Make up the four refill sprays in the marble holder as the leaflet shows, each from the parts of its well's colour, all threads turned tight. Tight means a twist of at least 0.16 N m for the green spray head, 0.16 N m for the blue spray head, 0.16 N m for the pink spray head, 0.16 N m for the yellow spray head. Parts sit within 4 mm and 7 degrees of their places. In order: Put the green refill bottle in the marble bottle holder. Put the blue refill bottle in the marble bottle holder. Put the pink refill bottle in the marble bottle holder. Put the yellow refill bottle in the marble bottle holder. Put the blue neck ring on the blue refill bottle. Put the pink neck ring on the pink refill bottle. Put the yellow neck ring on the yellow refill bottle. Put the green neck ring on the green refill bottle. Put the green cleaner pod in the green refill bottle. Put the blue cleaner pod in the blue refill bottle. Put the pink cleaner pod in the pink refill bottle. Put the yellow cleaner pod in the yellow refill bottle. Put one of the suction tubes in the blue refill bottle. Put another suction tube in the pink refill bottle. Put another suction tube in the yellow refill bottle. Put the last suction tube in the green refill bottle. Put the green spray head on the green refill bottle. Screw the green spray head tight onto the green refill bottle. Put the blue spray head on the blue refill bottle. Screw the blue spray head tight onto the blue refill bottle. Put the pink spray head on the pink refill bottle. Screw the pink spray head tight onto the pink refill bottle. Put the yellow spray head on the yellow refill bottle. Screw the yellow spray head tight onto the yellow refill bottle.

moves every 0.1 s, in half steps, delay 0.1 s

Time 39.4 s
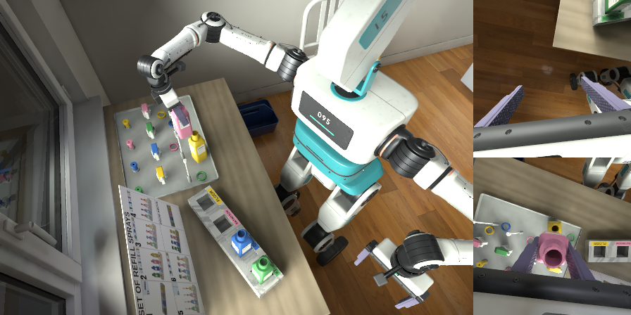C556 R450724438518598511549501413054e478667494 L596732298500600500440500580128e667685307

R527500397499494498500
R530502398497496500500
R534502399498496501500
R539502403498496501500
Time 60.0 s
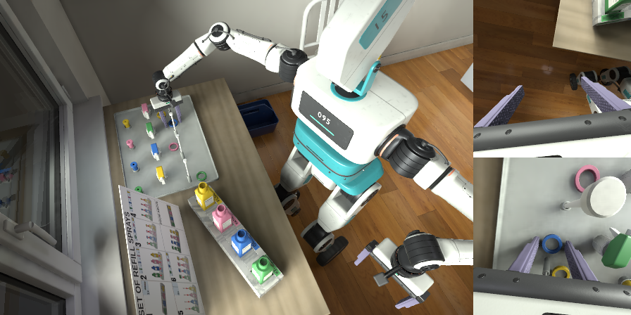C556 R423791492500600500410500457058e486688512 L596732298500600500440500580128e667685307

R500500500500500500460
R500500500500500500490
R500500500500500500490
R500486500500500500490
R500460500
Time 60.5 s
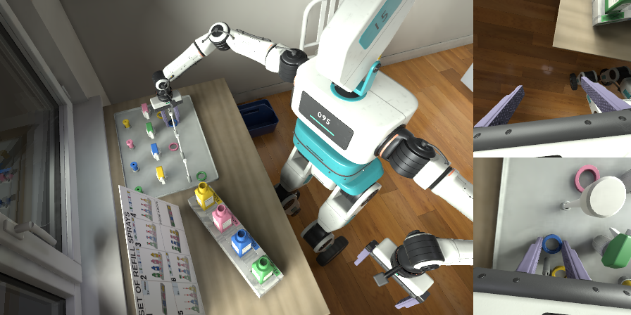C556 R423791492500600500410500457043e486688512 L596732298500600500440500580128e667686307

R500430500
R503406500
R502396499
R502394499
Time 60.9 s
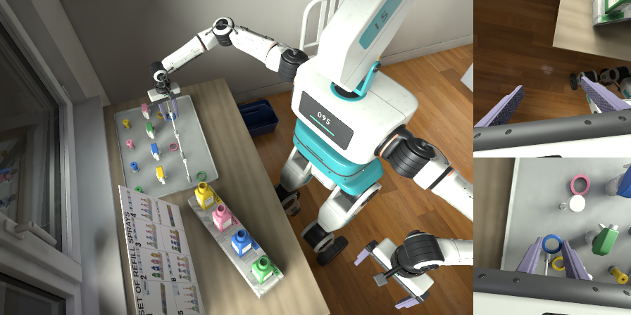C556 R423777492499600500410499457043e490686517 L596732298500600500440500580128e667685307

R507396486
R517402468502498499500
R529422445502494499500
R541448424500494497500
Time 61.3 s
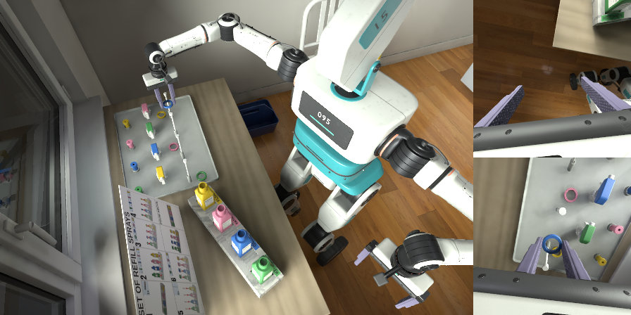C556 R425754488499600500410499456043e493684520 L596732298500600500440500580128e667685307

R547470412500494497500e491484489 Le500502500
R550484407499492498500
R550490404499492498500
R553494404499494498500
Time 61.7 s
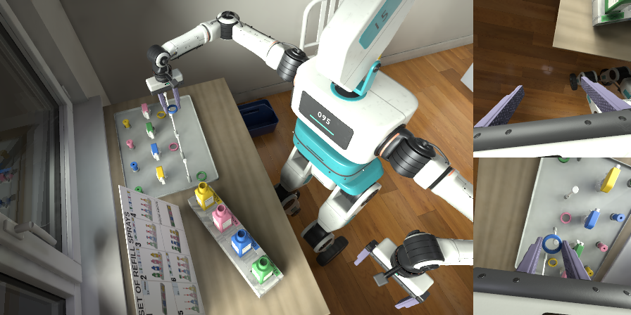C556 R434745470499600501413499451043e492681519 L596732298500600500440500580128e667686307

R552492403499494498500
R550492404499492498500e472476460
R550494404499492498500
R552492405499492498500
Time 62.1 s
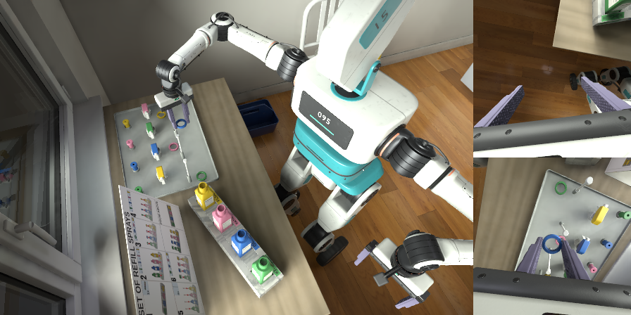C556 R445744449499600501415500447043e486677511 L596732298500600500440500580128e667686307

R552492405499492498500
R550492404497494500500
R550492404497494500500e474472431
R552492405499492498500
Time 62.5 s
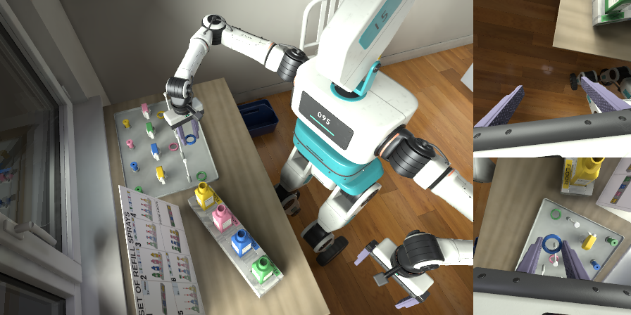C556 R456742427499600500418500442043e479673499 L596732298500600500440500580128e667686307

R550492404500492500500
R550494404500492500500
R549492405497494500500
R552492405497494500500
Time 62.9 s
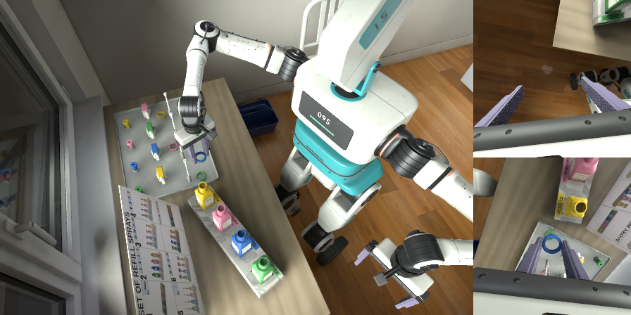C556 R467741406499600501422500438043e474667480 L596732298500600500440500580128e667686307

R552492405500492500500
R550492404500492500500e506484404
R549492405497492500500e513486406
R549492405497492500500
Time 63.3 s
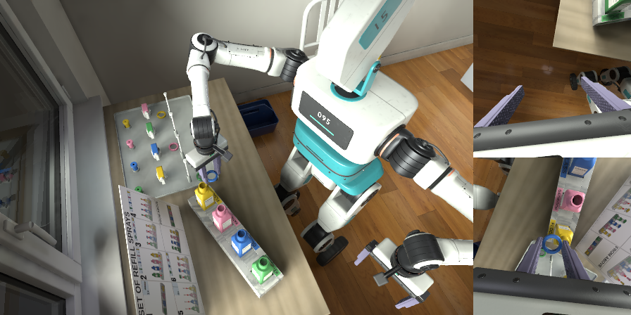C556 R479739385500600501425501434043e474664459 L596732298500600500440500580128e667686307

R552492405499494498500
R550492404498494501500
R550494404498492501500
R552492405497492500500
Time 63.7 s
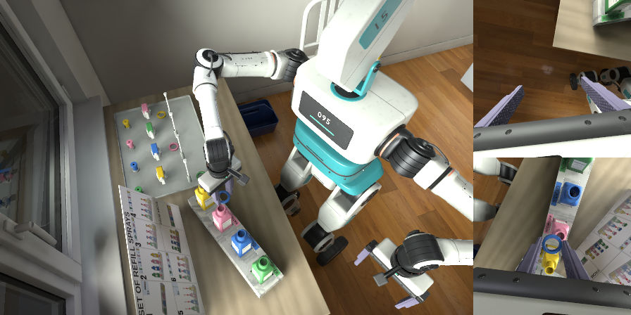C556 R491737361500600501429501429043e482663432 L596732298500600500440500580128e667686307

R548496408497494500500
R545502411498494501500
R535516432498494501500
R514530467
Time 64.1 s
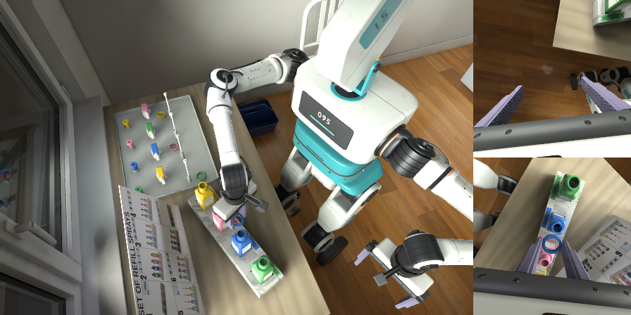C556 R501737343500600501433501426043e491666417 L596732298500600500440500580128e667686307

R499530493
R497516503
hold
R500500500
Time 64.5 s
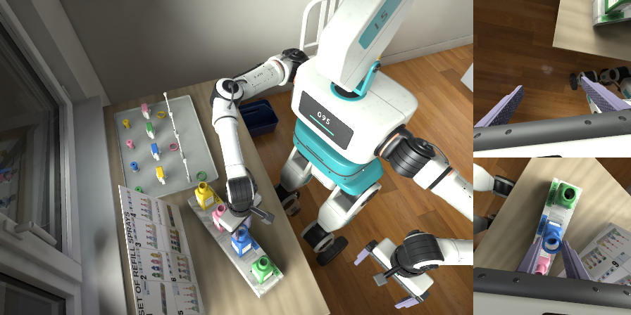C556 R503742339500600500434500425043e493669413 L596732298500600500440500580128e667686307

hold
R500510500
R500526503
R500530503
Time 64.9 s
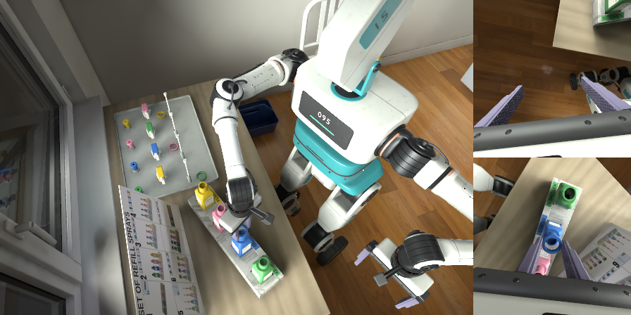C556 R503743339500600500434500425043e493669413 L596732298500600500440500580128e667686307

R498520501
R499512498
R500512500
R500510500
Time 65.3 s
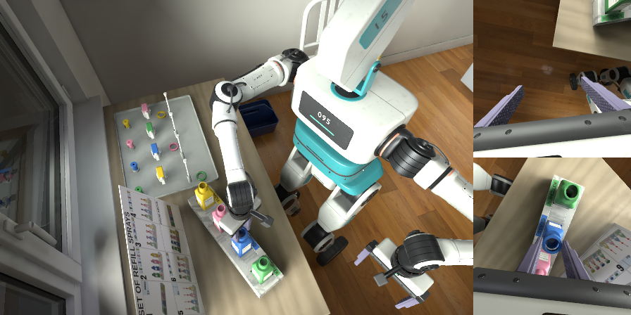C556 R502748339500600500434500425043e492671413 L596732298500600500440500580128e667686307

hold
hold
R500500500
R500492500
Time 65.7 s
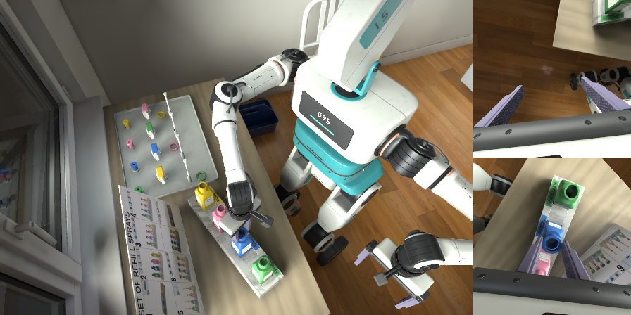C556 R502748339500600500434500425043e492672413 L596732298500600500440500580128e667686307

R500488500
R501490502
hold
hold
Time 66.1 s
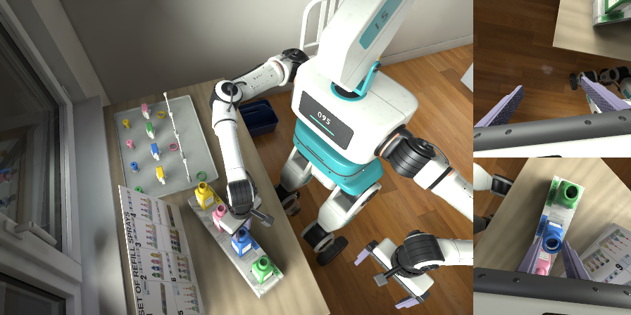C556 R503746339500600500434500425043e493671413 L596732298500600500440500580128e667686307

hold
R499502498
R499508498
R500512500
R500514500
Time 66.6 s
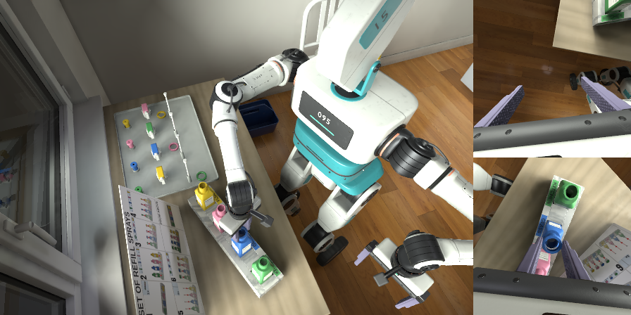C556 R502747339500600500434500425043e493671413 L596732298500600500440500580128e667686307

hold
hold
hold
R500516500
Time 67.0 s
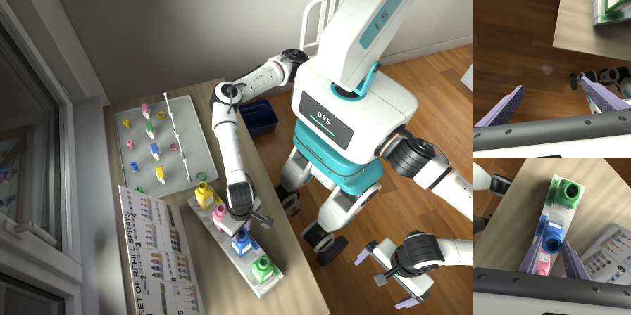C556 R502749339500600500434500425043e492672413 L596732298500600500440500580128e667686307

R500532500
R500532500
R500520500
R500510500
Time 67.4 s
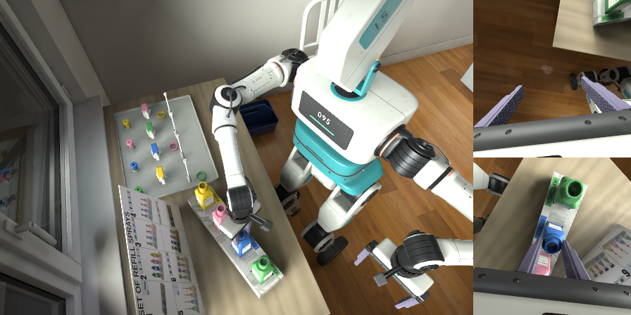C556 R502754339500600500434500425043e492675413 L596732298500600500440500580128e667686307

hold
hold
R500500500500500500533
hold
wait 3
